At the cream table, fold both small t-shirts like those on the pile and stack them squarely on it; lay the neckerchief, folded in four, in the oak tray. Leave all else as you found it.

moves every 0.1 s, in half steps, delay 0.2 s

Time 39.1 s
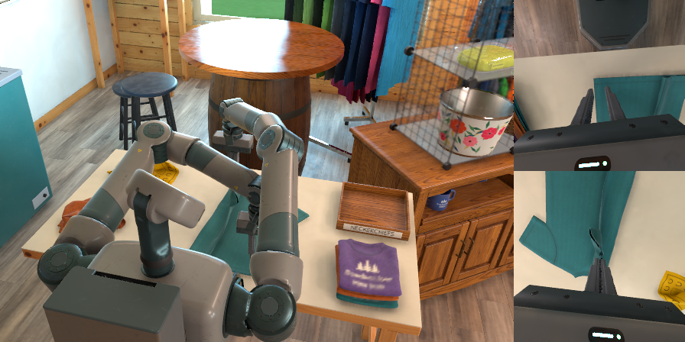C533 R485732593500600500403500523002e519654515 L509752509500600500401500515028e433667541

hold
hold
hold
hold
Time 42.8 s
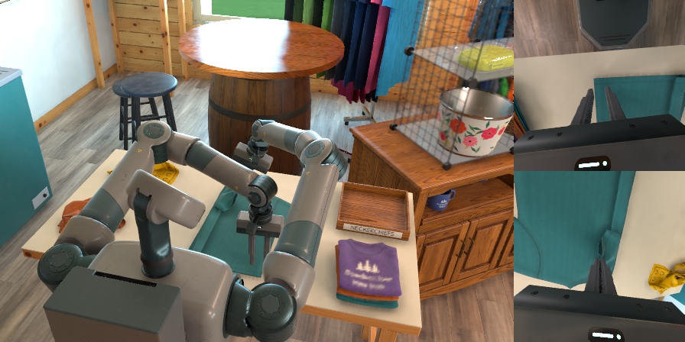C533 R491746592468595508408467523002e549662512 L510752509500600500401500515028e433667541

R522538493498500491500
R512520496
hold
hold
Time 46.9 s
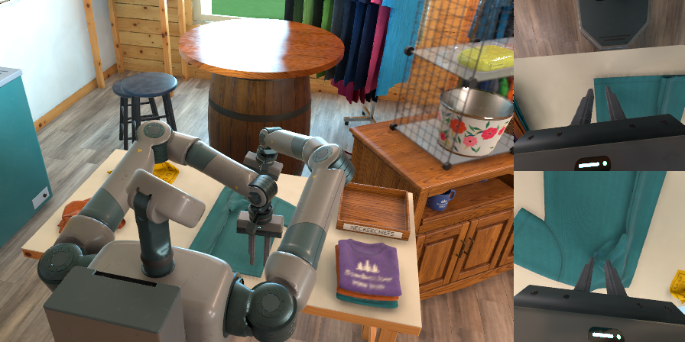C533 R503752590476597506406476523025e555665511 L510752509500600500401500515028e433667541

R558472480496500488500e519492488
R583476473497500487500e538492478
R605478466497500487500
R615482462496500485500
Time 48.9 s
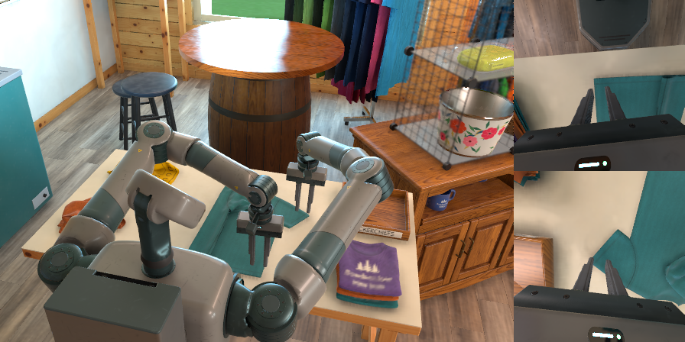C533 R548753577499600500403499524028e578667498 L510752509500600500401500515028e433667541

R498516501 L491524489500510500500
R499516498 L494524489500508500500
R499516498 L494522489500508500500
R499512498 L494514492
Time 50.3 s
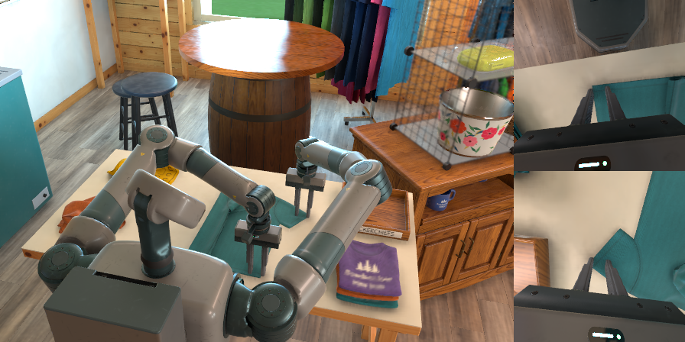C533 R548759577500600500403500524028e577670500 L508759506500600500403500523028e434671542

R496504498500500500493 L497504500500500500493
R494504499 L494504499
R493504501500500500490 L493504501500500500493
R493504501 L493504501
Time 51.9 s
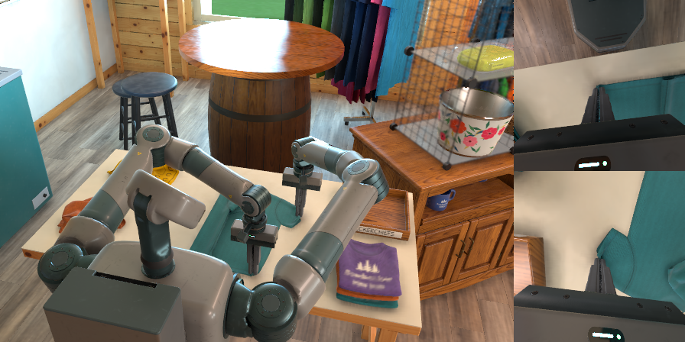C533 R545759578501600500403501523001e576670501 L506759507500600500403500523003e431671543

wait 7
R496502498
R496492498500500497500 L496500498500500497500
R494478499501500494500 L494494499499500496500
R490458500503500490500 L494488499497500490500
R486442501503500488500 L494480499497500487500
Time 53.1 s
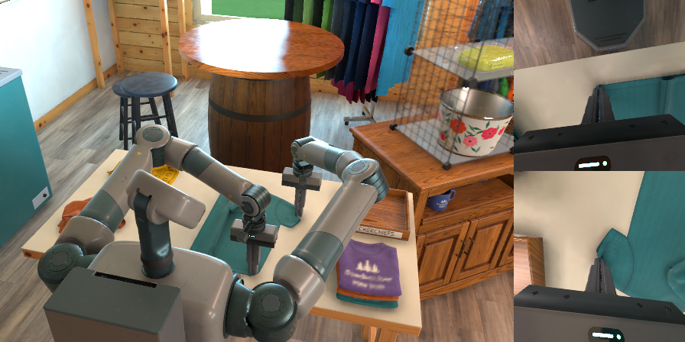C533 R545759578501600500403501524001e575670501 L505759507501600500403501523003e431671543

R480436503505500486500 L492476499498500484500
R475436504505500484500 L490476500498500484500
R469440506505502484500 L490478500497500482500
R462444507505502484500 L488478501495500484500
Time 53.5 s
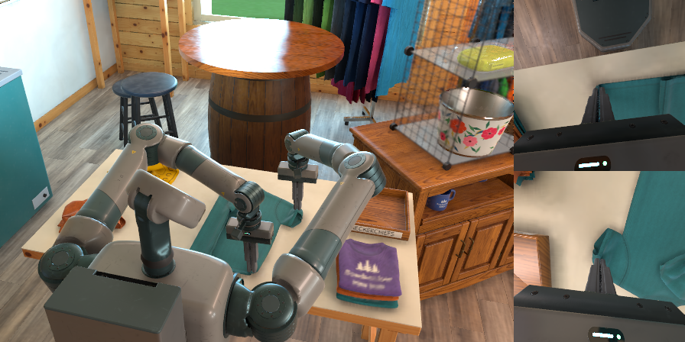C533 R543751578508600502403507524001e572664501 L505756507507600499403508523003e425671544

R458450507505502484500e442464517 L486480501495500484500
R453454508503500485500e438466518 L486482501495500484500
R449458509503500485500 L483484501497500482500
R447462510503502485500 L481486502497500482500
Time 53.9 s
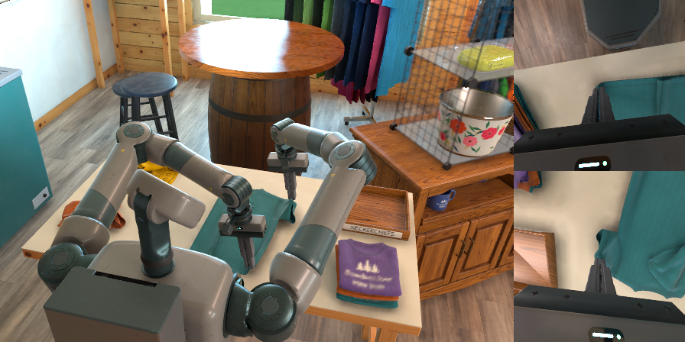C533 R537741580517598505404515525001e565656502 L503752508517598496404518523003e416671547

R444468513505502484500 L481488502496500485500
R441472513506502485500 L481490502496500485500
R439480512506502485500 L482490503496500485500
R439482512505502486500 L482492503496500485500
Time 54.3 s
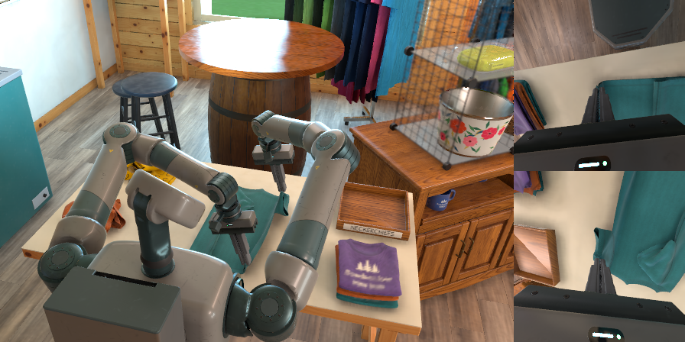C533 R528734582526596507406524526001e554651505 L500750508527596494407528522003e406673548

R439490512503502485500 L481494502496500485500
R439494512503502485500 L481498502495500484500
R437502513506502485500 L481500502495500484500
R439506512506502485500 L481500502497500482500
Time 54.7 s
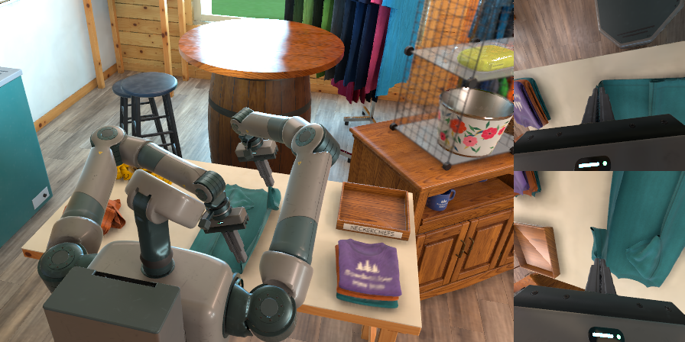C533 R518731584535593509409531528001e541649509 L497749509536593492410537522003e396677550

R439510512506502485500e413518522 L481502502498500484500
R441514513505504484500 L484502502498500484500e440530498
R443520511506504485500e420538524 L484504502496500485500e443532498
R447528510506504485500e432554527 L484508502495500484500e442536497
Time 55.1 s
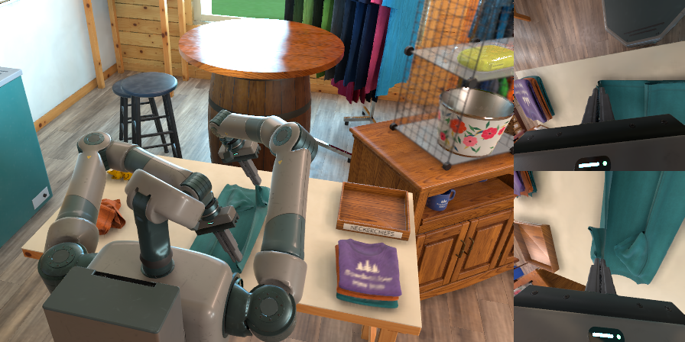C533 R507732587543589511413539530001e527651513 L493749510545589490414546521003e386682550

R452534510506504485500e437560526 L486510501495500484500
R456538509505504484500e436566525 L488512501497500482500
R461542508505504484500e439568522 L488514501497500482500
R466548506507504482500e441570518 L490516500497500482500
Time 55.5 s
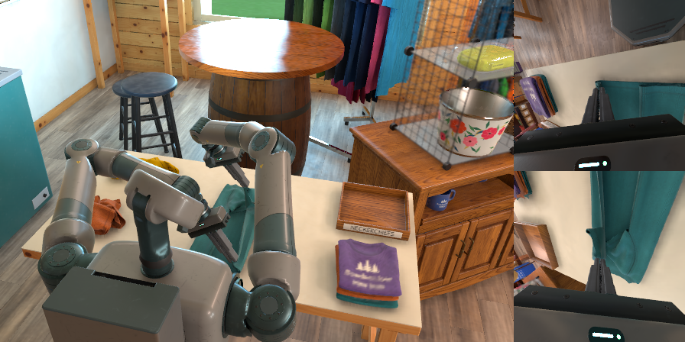C533 R497737589552585513418546534001e514658517 L491750511554583487419555519003e376688549

R472554504507504482500e447574516 L493516501495500481500
R480554500507504482500e451576515 L496516498495500481500
R487548500505504486500e461568512 L496514498496500485500
R494538499504504489500 L499512498497500490500
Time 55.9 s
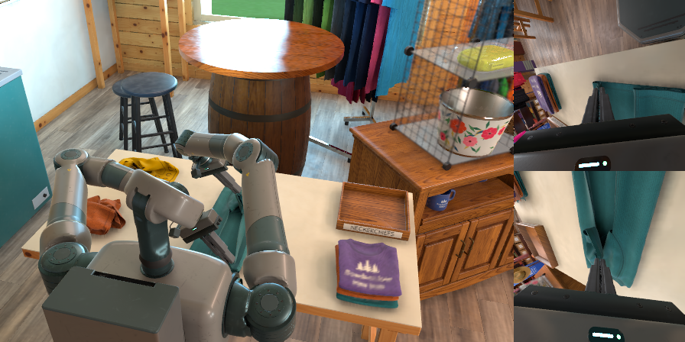C533 R490745591561578514424553538001e504669520 L489753511563577486425564518003e367696547

R499522498
L500504497500500497500
hold
hold
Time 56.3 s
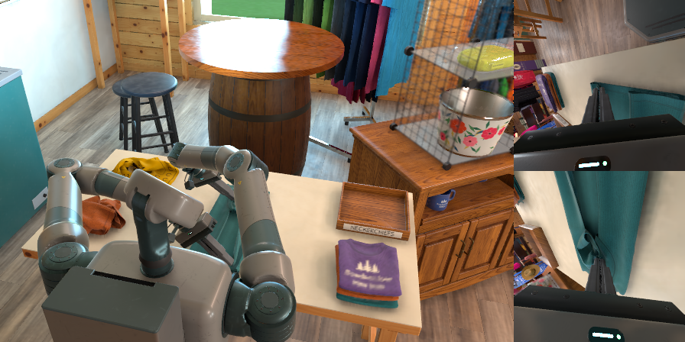C533 R488753591567573514429557541001e499678522 L488755511568571484430570516003e361702545

hold
L503498498
hold
R505498496
hold
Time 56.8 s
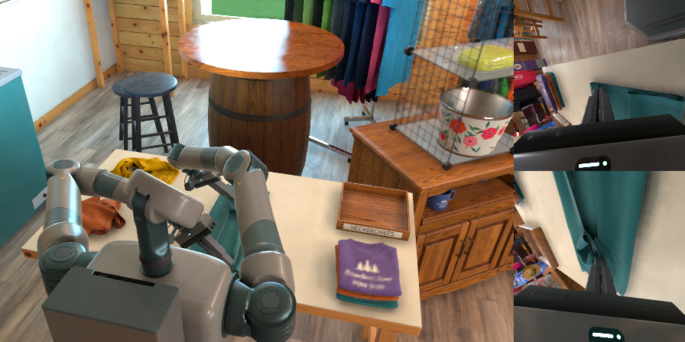C533 R488753591567573514429557541001e499678522 L488756511568571484431570517003e361703545

R505498496
hold
hold
hold
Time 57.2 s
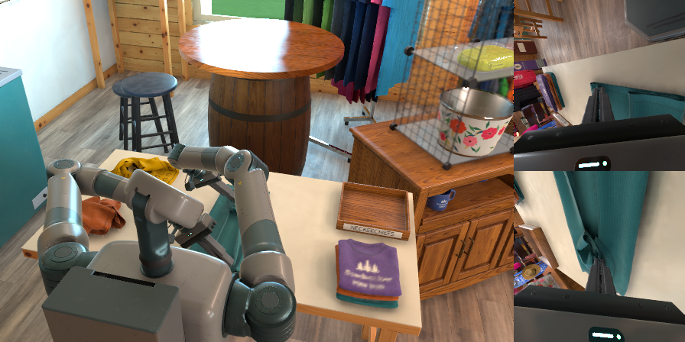C533 R489753591567573514429557541001e499678522 L488755511568571484431570517003e361703545

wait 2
R496498501
R490498503
R482498503
R481496505502500499500
hold
R496496501
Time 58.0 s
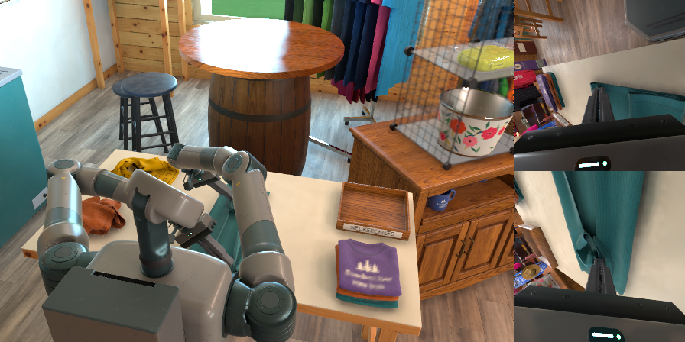C533 R487753592567573514429557541001e497679522 L488755511568571484431570517003e361703545

hold
hold
hold
R500498497500500500510 L500498497500500500506
R500498497500500500508
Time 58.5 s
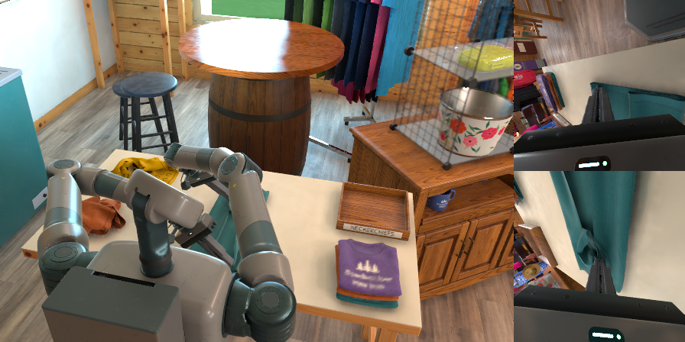C533 R486753593567573514429557541001e495680521 L488755511568571484431570517003e361703545

R500498497500500500504 L500498497500500500507
R503496498
R503494498501500502505 L502496499500500500505
hold
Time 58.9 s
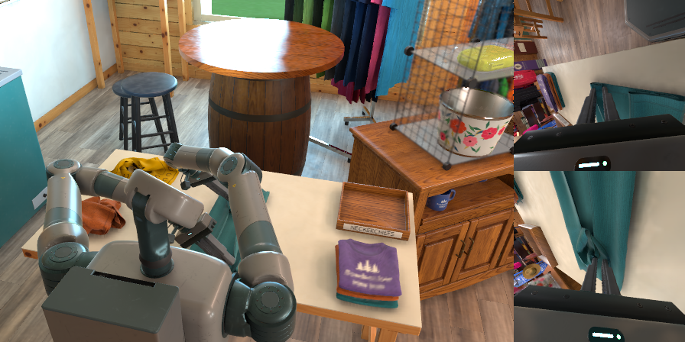C533 R485753593567573514429557541015e495680521 L488755511569571484431570517015e361703545

R500494497 L502498499
R493494498 L499498498
R488490497 L494496499
R480486498 L486492501
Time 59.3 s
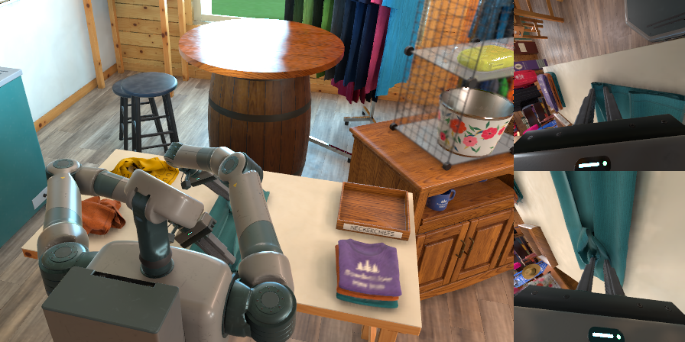C533 R485752593567573514429557541020e495680521 L488755511569571484431571516020e361702545

R478482497 L477488503500502500500
R480478498 L470484503499502498500
R486474495 L464482505
R495468494499498508500 L461478508501500507500
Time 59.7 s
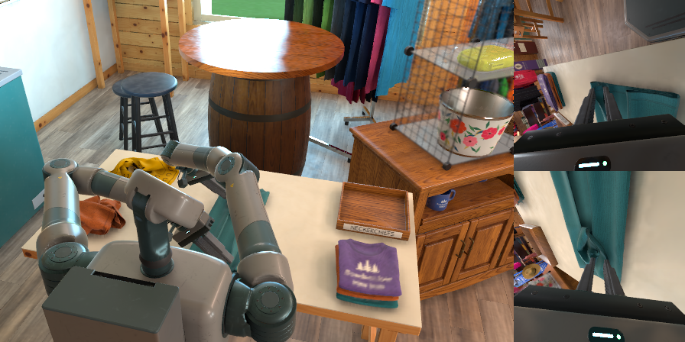C533 R482751593567573514429557541020e492680521 L486754512569571484431571517020e358702544

R504464492498496517504 L454474513504500515504
R514458489495494526500 L446466519506500521500
R523452487495492529500 L438460525506500524500e467434480
R526446485495490532500 L430452534505500526500
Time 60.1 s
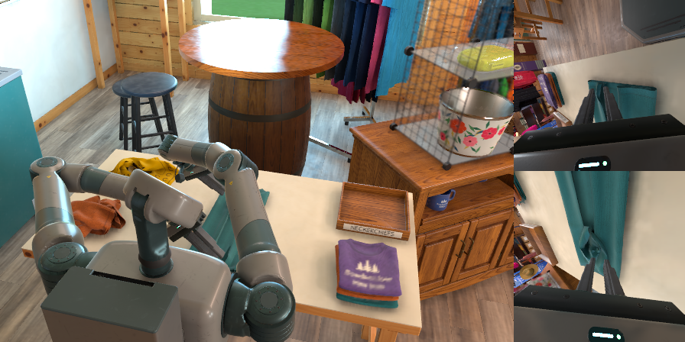C533 R480746592564576515426554540024e494676520 L478750514567573484429569517024e351697541

R532444485495490532504 L427448539506500528505
R536446485493492533500 L429446542506502528500
R539450485492492532500 L433448544506502528500
R540456487493494531500 L443452547505500526500
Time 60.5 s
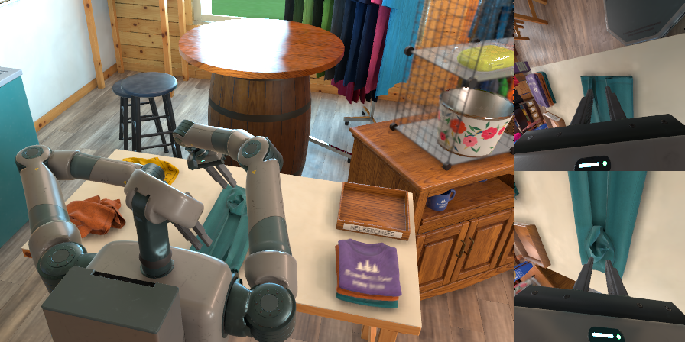C533 R484737590548586515415541534028e511665519 L467743520555582487420557519029e346686537

R539464488493494531505 L451458551507500525504
R540470489494496528500 L459462557507500525500e513458497
R543474490492496526500 L466466567507500525500e520460502
R547476492492496526500 L473466579506500524500e529466508
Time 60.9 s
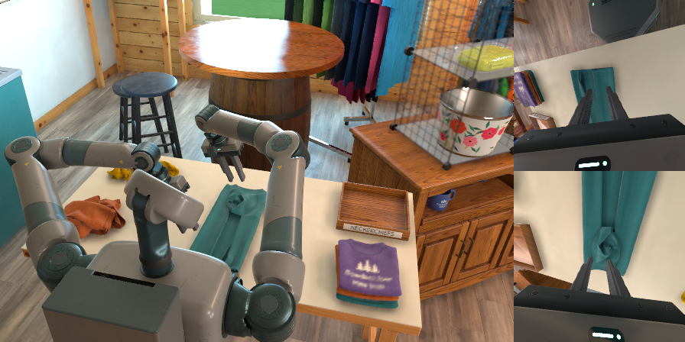C533 R491729589530594514408525529033e528659516 L456734528542590489412543521033e343678534

R550476489492498526504 L479468590506500524504e538470513
R553478490492498526500 L483470602506500524500e549472518
R555480490491498525500 L487472611506500524500e557474522
R557484492491498525500 L493472619507500522500e568478526
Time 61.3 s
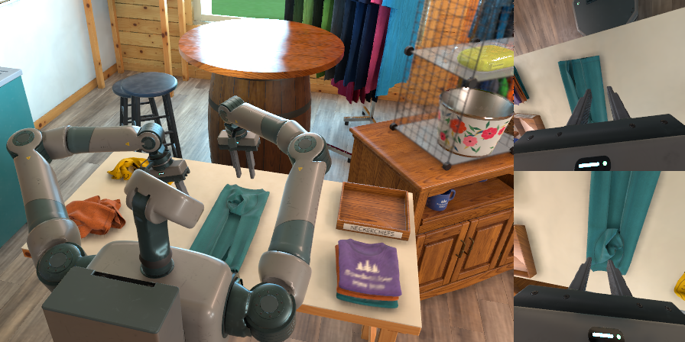C533 R499725587514599510404511526037e542659513 L450729541529595492407530523037e347671535

R557488492491498525500 L498474621507500522503e576478527
R549492492493498521500 L501480606508500519500
R541494494495498516503 L504486583508498517500
R524496494 L504492550
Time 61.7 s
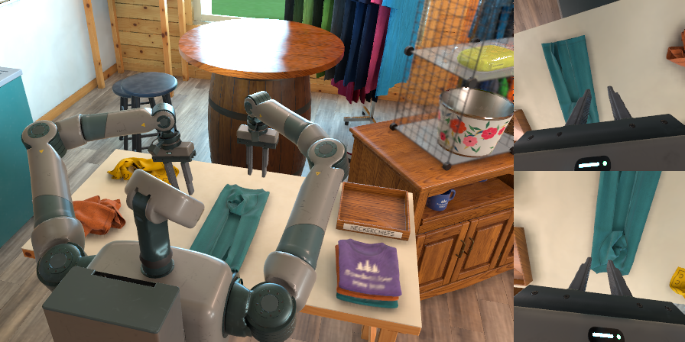C533 R508722586499600505403498524037e554662510 L448724562516599495404517524040e357667539

R509496495498500504500 L502496522504500505500
hold
R499498498
hold
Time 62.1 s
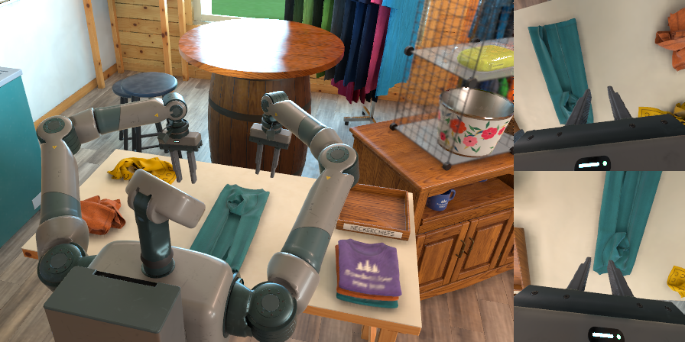C533 R514722586491600502403491523040e559664509 L449722573509600497403509524040e365665541

L502498499
hold
hold
hold
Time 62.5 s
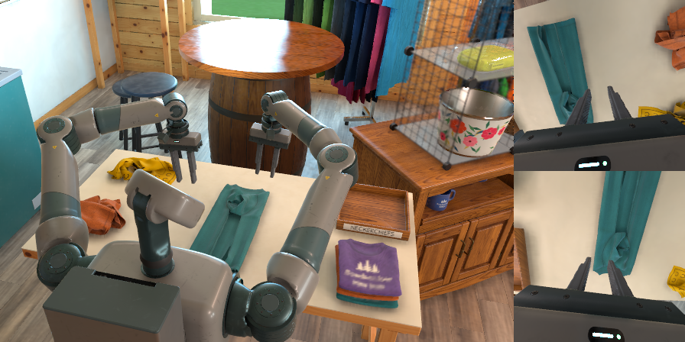C533 R514722586491600502403491524040e559664509 L449722573509600497403509524040e365665541

hold
hold
L503498498
R498498497
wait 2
R500498497
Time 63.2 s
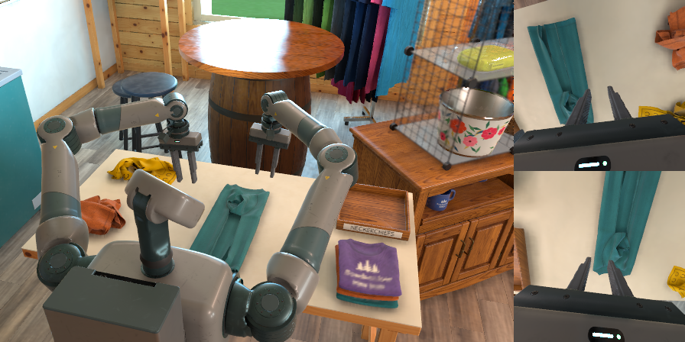C533 R513722586492600502403491524040e559664509 L449722573509600497403509524040e366665541

hold
R502498496 L500498497500498500500
R507498482500506503500 L501498494500492500500
R510498464500514503500 L500498490499486498500
R516500442498524504500 L498500484497476500500
R516502427497532502497e561486458 L498500478496468498497
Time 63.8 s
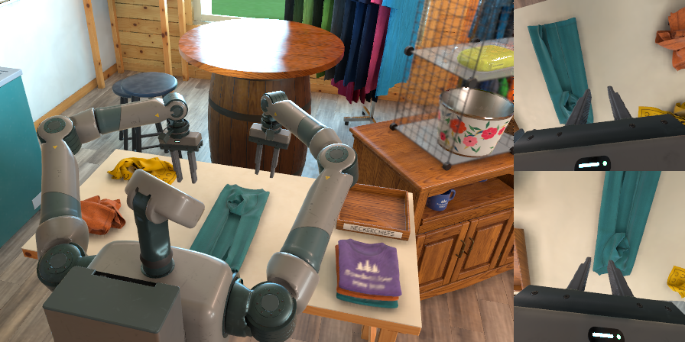C533 R513722585491600502403491524040e560664509 L449722573509600497403509522040e366665541

R518504418495538504500 L499504473494462499500
R513504416494540505500 L500506470493460498500
R509508417495538506500 L498508468493462498500
R504510421495538506500 L501508469495462496500e487494493
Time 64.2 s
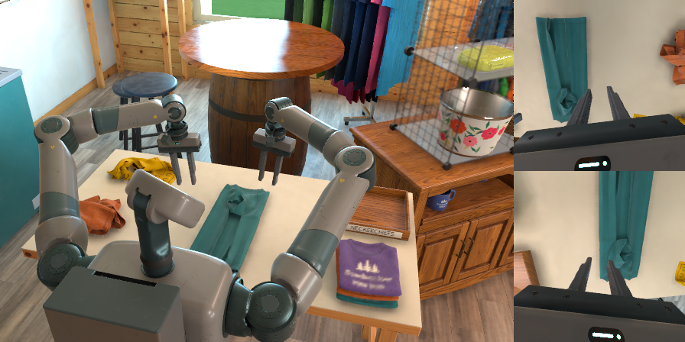C533 R516723574490599503409490541037e570661501 L449723570510599497401510505037e364664540

R500512422494538505500 L501510466496462498500
R497512424494538505500 L502512463494460499500
R495514425494538505500e535492463 L501514462493460498500
R492516428495538506500 L502516460493460498500
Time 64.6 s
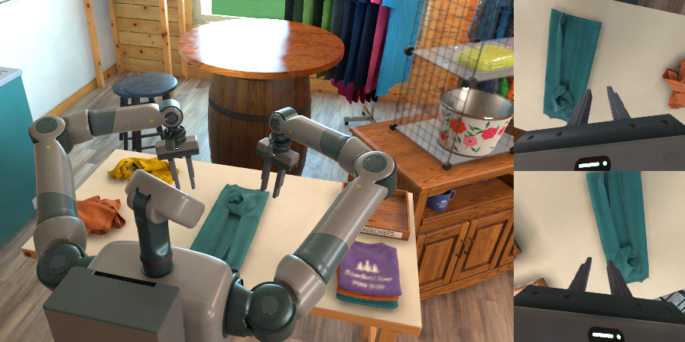C533 R517725560488599503422488562037e581660493 L449725565512599496402511481037e361663539

R490518429495540506500 L503516458493462498500
R489516430495538506497 L504516456494462499497
R489518430494538505500 L503518455494462499497
R486520433494538505500 L503518455495462496500
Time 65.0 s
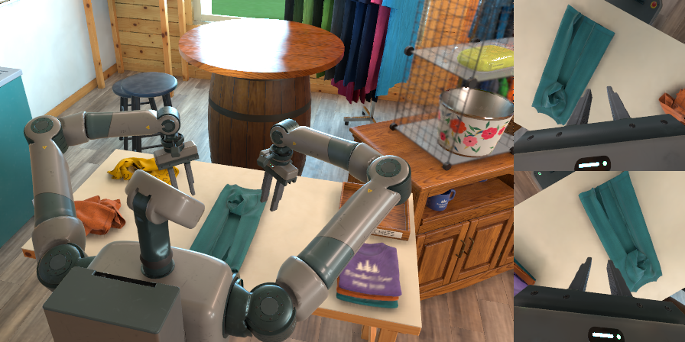C533 R516728548485599504439488579037e587659486 L449728558514599496410511458037e358663537

R485520435494538505500e519494475 L504520454493460498500e488496494
R481522436494538505500e516492478 L506522452493460498500e492496496
R478524439492538506500e512494483 L508526448492462499500e498496497
R473530440492538506500 L510530444490462497500
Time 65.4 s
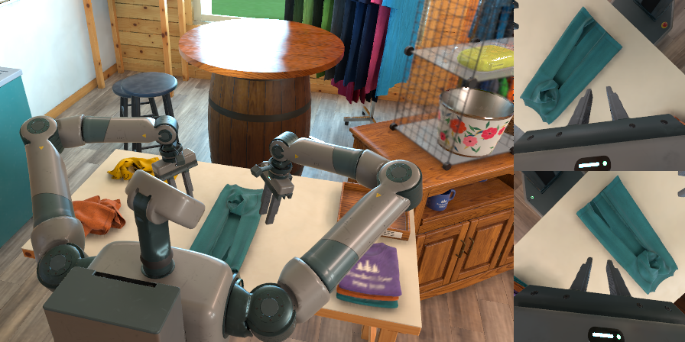C533 R514731536483599504460489591034e592658480 L450731551516599496423510437034e356663536

R464534444492538506500 L513534442490462497500
R458540446492538506500 L518538438492462496500
R451544450493538508500 L521544433492462496500
R448548452493538508500 L522548430490462497500
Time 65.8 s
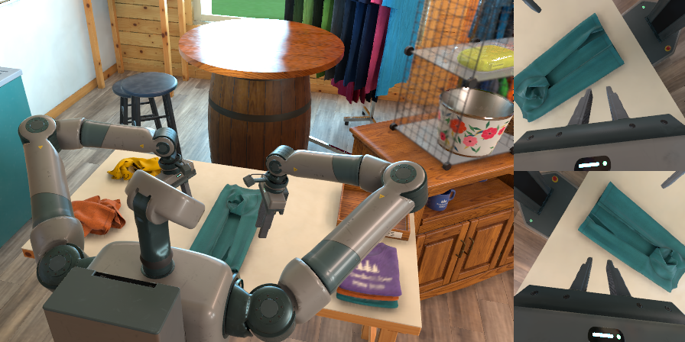C533 R509737526481598504483492598034e593657478 L452736541518598495440507420034e355662536

R443550453493538508500e473498531 L524550426490462497500e525504513
R440550455492538506500 L525550428490464497500e532504515
R448542462494532505500 L521544436492468496500e528504514
R458532472496524505500 L515534451493476498500
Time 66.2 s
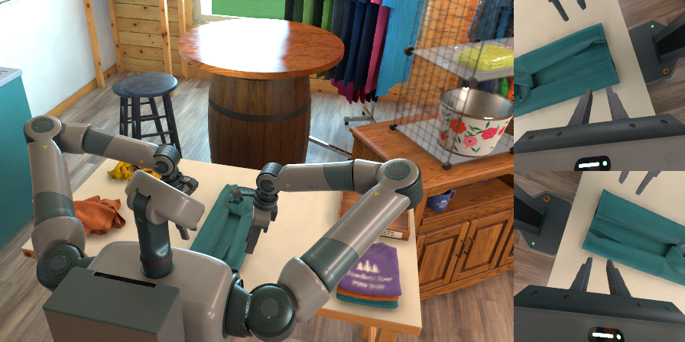C533 R501745517478597505506496600034e590657481 L456745530521598495461504408034e358663538

R477518483498514504500 L510518470496486498500
hold
L501500494
hold
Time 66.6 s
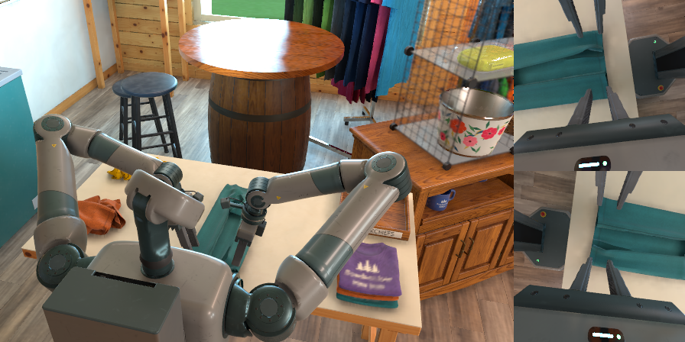C533 R493752512477597506522499597034e585656487 L459752521523597495476500403034e363663540

hold
hold
hold
R498508501 L501508502
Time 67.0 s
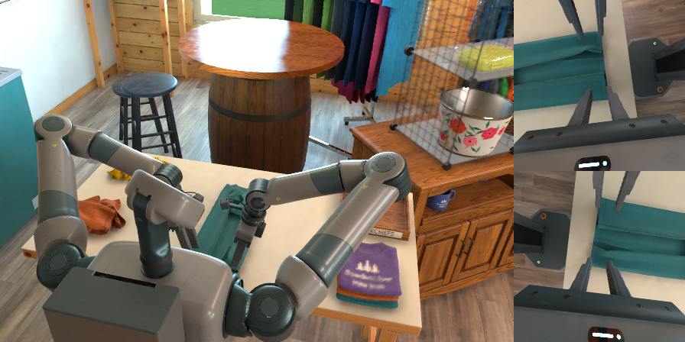C533 R493752512476597506523500597034e585656487 L459752520523597495476500403034e363663540

R497518502 L501518502
R497526502 L502526503
R498526504499502498500 L501526502
R498518501 L501516502500498500500
hold
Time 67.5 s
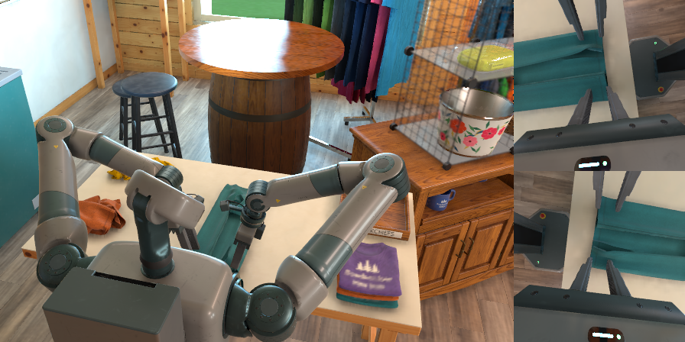C533 R492755512476597506523500597034e584658488 L459755521523597494476500403034e364665540

L499500498
hold
hold
hold
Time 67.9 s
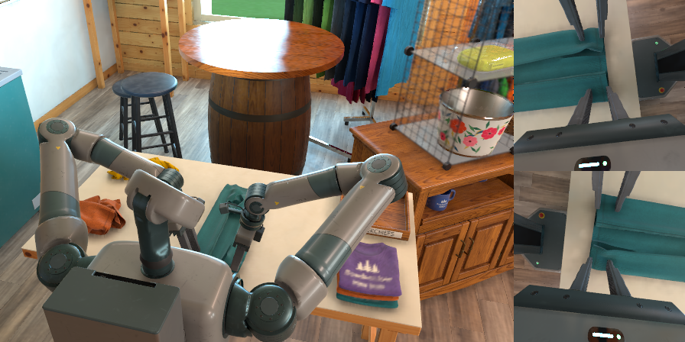C533 R492757513477597505524500597034e584659490 L459757521523597495477500403034e364667541

hold
R499500498 L500502497
R499502498 L502504499
R499504498 L502506499
R499504498 L502504499
R499504498 L500504497
R497504500501500502493 L502504499500500500493
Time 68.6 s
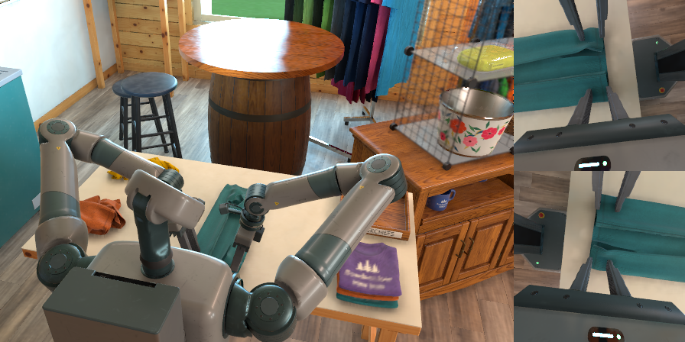C533 R492757513477597505524500597034e584660490 L459757521523597495477500403034e364667541

R498506501
R500504503500500500494 L502504503500500500495
R501504504 L502504506
R502504506500500500495 L502504506500500500494
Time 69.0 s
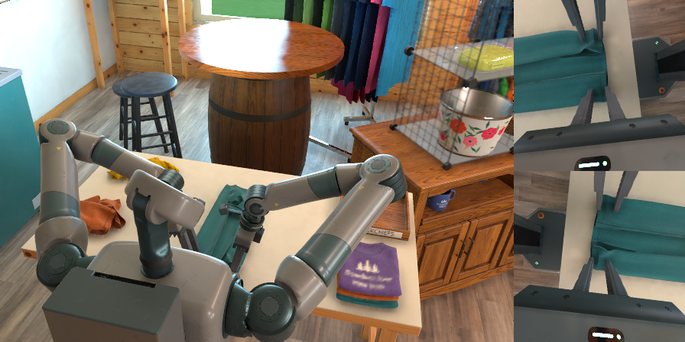C533 R492758513476597506524500597027e584660490 L459758521523597494477500403027e365667542

R502504506 L502504506
R502504506498500501495 L502504506500500500494
R502504506 L501504507
R502504506500500500496 L501504507502500499496
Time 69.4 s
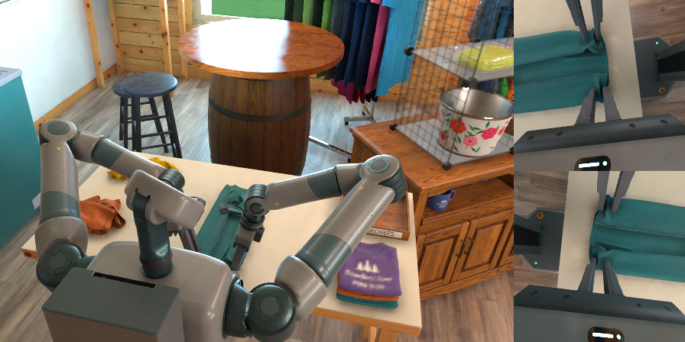C533 R492758514477597506524500597017e584660490 L460758522523597494477499403017e365668542

R502504506500500500500 L501504507
R501504504500500500495 L502504506502500499495
R502504506 L502504506
R501504504 L502502506
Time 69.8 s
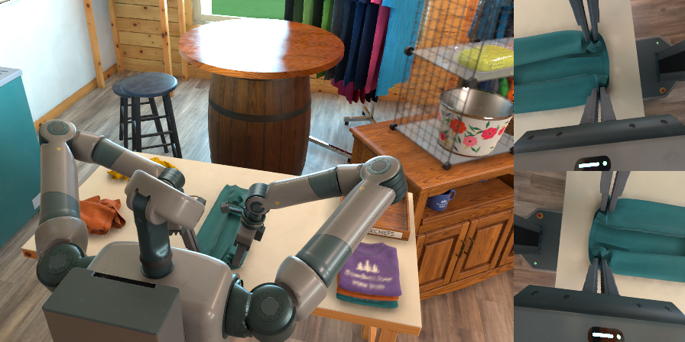C533 R492758515476597506524500597007e584661490 L460758523524597494477500403006e364668542

hold
L500504503
R500504500
hold
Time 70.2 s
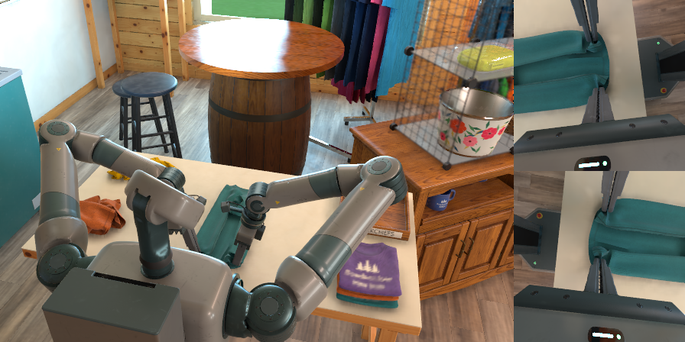C533 R492758516476597506524500597003e584661490 L460758524524597494477500403002e364668542

hold
R501492502 L498492501
R502478503 L498480501
R504458505499498498500 L497460502
R504442502 L497442502501502502500
R502430503 L498432504
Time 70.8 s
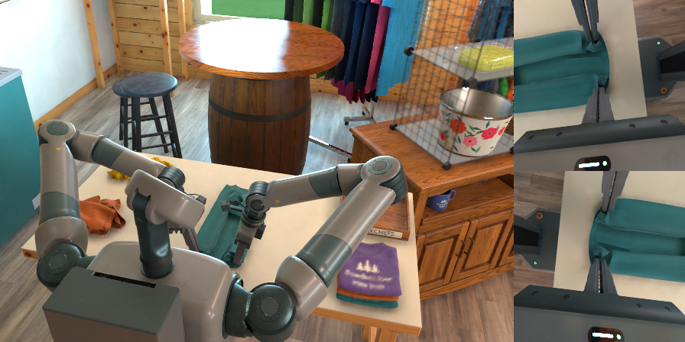C533 R493757517476597506524500597003e584661490 L460757525524597494477500403002e364668541

R504430505e503466478 L501430504e496464485
R502430509 L503432508e495464484
R502430509 L503430508
R502430509 L502430509
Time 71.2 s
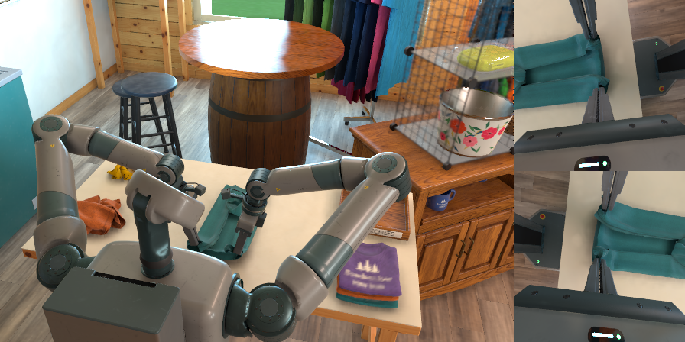C533 R493746518477597505523500597003e585655486 L460746525523597495476501403002e362662539

R502430509 L503428510
R503432510 L503432510498500501500
R503432513498500501500e496478488 L504432512
R502432516496500501500e494478492 L505434514496500501500
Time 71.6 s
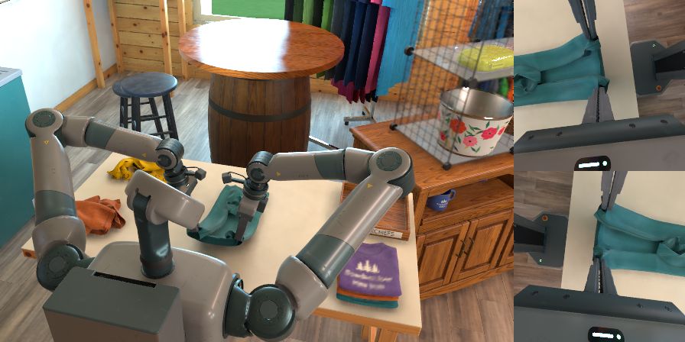C533 R494734519477597505523500597003e585650482 L461734527523597495476501403002e361656536

R503434518e492482496 L505432516496500501500
R503436520496500501500e492486499 L505436519494500502500
R504438522496500501500e490488500 L506438524494500502500
R505446519494500502500e490492503 L506446521496500501500
